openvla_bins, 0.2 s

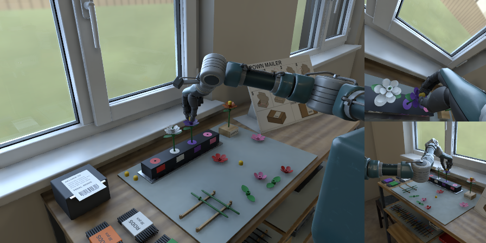R 30 -20 910, 0 86 50, -43 -45 78, 7, tips 15 35 125, 24 56 126, 6 58 126, -10 41 62, -21 40 55. Base. Camera 1329, -3 -91 -42

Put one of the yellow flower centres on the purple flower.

128 128 128 128 128 128 0 128 128 128 128 128 128 128 128 128 128 128 128 128 128 128 128 128 128
